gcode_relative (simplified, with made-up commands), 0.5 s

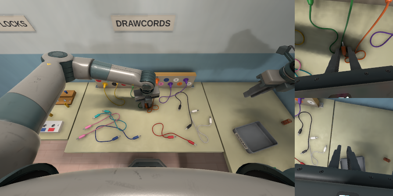R 452 -484 206, 21 0 -98, 0 -100 0, 20. L 504 5 17, 10 3 -99, 23 -97 -1, 26. Base. Head 0 56. Camera 126 -3 663, 56 0 -83, 0 -100 0

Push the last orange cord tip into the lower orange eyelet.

T2 G91 G1 X0.2 Y-0.7 Z7.6 A-0.2 B-0.4 C-0.2 S0.2
